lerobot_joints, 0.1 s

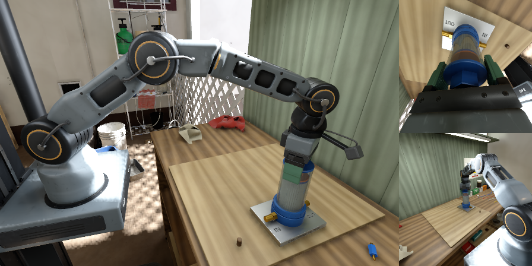R joints 16 49 61 0 70 37, 627 -157 186, 0 1 -100, -80 -61 0, 71. Torso joints 573. Base. Camera 293 -525 497, 20 88 -43, 97 -22 -1
{"j1.pos": 15.6, "j2.pos": 49.2, "j3.pos": 60.7, "j4.pos": 0.3, "j5.pos": 70.4, "j6.pos": 37.0, "grip.pos": 75, "t1.pos": 573.4, "forward.pos": 0.0, "left.pos": 0.0, "turn_left.pos": 0.0}

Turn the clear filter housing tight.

{"j1.pos": 15.7, "j2.pos": 49.1, "j3.pos": 61.0, "j4.pos": 0.4, "j5.pos": 70.1, "j6.pos": 63.8, "grip.pos": 65, "t1.pos": 573.4, "forward.pos": 0.2, "left.pos": 0.0, "turn_left.pos": 0.0}
